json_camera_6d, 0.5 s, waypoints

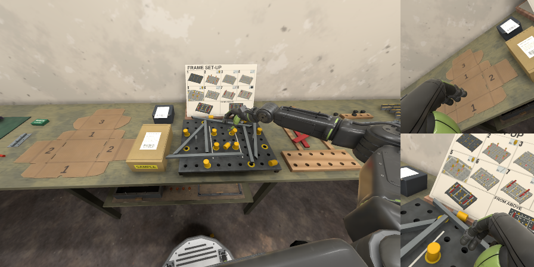R 141 -44 700, -44 61 66, -21 -78 59, 35, tips 15 22 124, 24 72 126, 6 72 125, -10 40 66, -21 39 59. L -473 65 235, 0 71 71, 18 70 -70, 96, tips 15 12 123, 21 -106 124, 4 -106 125, -13 -107 122, -28 -104 102. Base. Head -10 45. Camera 1391, 0 -71 -71
{"right": {"position": [0.141, -0.044, 0.700], "rotation": [-0.874, -0.117, -0.471, -0.213, -0.780, 0.588], "gripper": 0.035, "thumb": [0.015, 0.022, 0.124], "index": [0.024, 0.072, 0.126], "middle": [0.006, 0.072, 0.125], "ring": [-0.010, 0.040, 0.066], "little": [-0.021, 0.039, 0.059]}, "left": {"position": [-0.473, 0.065, 0.235], "rotation": [0.984, -0.124, 0.125, 0.176, 0.695, -0.697], "gripper": 0.096, "thumb": [0.015, 0.012, 0.123], "index": [0.021, -0.106, 0.124], "middle": [0.004, -0.106, 0.125], "ring": [-0.013, -0.107, 0.122], "little": [-0.028, -0.104, 0.102]}, "base": [0.000, 0.000, 0.000], "head": [-0.176, 0.784]}

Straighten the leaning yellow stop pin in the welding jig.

{"right": {"position": [0.187, -0.030, 0.708], "rotation": [-0.950, 0.014, -0.313, -0.168, -0.866, 0.472], "gripper": 0.035, "thumb": [0.015, 0.021, 0.125], "index": [0.024, 0.072, 0.126], "middle": [0.006, 0.072, 0.125], "ring": [-0.010, 0.040, 0.066], "little": [-0.021, 0.039, 0.060]}, "left": {"position": [-0.473, 0.065, 0.235], "rotation": [0.984, -0.123, 0.125, 0.176, 0.696, -0.696], "gripper": 0.096, "thumb": [0.015, 0.012, 0.123], "index": [0.021, -0.106, 0.124], "middle": [0.004, -0.106, 0.125], "ring": [-0.013, -0.107, 0.122], "little": [-0.028, -0.104, 0.102]}, "base": [0.000, 0.000, 0.000], "head": [-0.175, 0.784]}
